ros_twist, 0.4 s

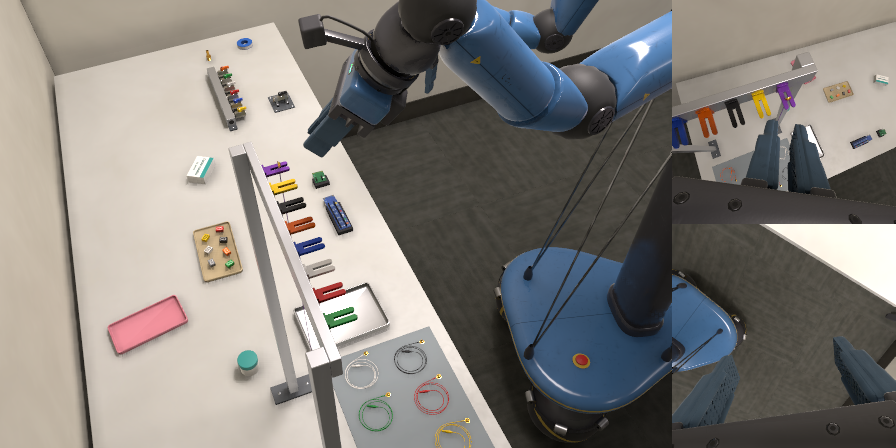R 519 -273 261, 4 1 -100, 80 -60 3, 94. L 747 427 708, 57 -15 -81, -26 -97 0, 15. Base. Camera 745 1030 1224, -1 -67 -75, -99 8 -6

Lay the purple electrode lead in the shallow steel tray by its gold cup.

right_twist: {linear: {x: 0.000, y: 0.000, z: 0.000}, angular: {x: 0.00, y: 0.00, z: 0.00}}
right_gripper: {position: 0.094}
left_twist: {linear: {x: 0.061, y: -0.022, z: -0.046}, angular: {x: 0.06, y: 0.19, z: 0.00}}
left_gripper: {position: 0.014}
cmd_vel: {linear: {x: 0.000, y: 0.000}, angular: {z: 0.000}}
